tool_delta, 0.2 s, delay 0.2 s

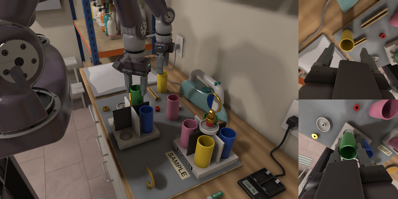R -49 396 622, 0 100 -1, 93 0 -36, 47. L 57 414 843, -1 100 0, -34 -1 -94, 75. Base. Camera 1439, -1 58 82, 100 1 0

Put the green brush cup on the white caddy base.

R500500512500501499490 L500500500 B500500500
